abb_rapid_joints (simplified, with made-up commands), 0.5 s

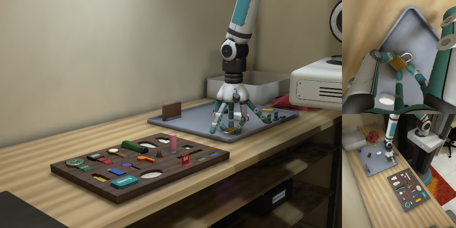R joints 14 33 129 0 18 11, 434 -92 804, 0 0 -100, 91 -41 0, 39, tips 0 -28 148, 113 -37 129, 15 23 148, -16 23 147, -113 -37 129. Torso joints 680. Base. Camera -108 1140 1179, 52 -82 -24, -85 -53 -1
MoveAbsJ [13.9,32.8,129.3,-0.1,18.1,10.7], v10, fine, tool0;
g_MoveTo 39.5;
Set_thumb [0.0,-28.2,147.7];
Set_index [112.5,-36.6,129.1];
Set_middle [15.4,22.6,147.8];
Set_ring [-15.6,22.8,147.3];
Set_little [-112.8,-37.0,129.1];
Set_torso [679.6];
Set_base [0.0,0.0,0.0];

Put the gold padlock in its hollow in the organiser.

MoveAbsJ [12.3,30.4,129.6,-0.2,20.2,15.9], v40, fine, tool0;
g_MoveTo 23.8;
Set_thumb [0.0,-14.3,139.8];
Set_index [112.3,-36.6,129.3];
Set_middle [9.6,11.7,142.7];
Set_ring [-9.4,11.1,141.5];
Set_little [-112.7,-37.0,129.2];
